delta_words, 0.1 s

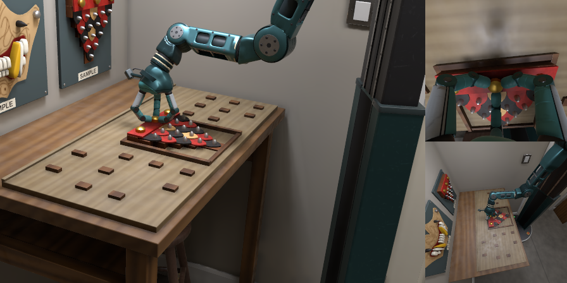R -121 552 1409, 1 100 0, 85 -1 52, 22, tips 0 -20 135, 16 9 135, -16 9 135. Base. Camera 601, 3 39 92, 100 -7 0

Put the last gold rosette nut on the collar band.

R right 2 down 2 cw 24 close 15t500503498i494496496m505496497
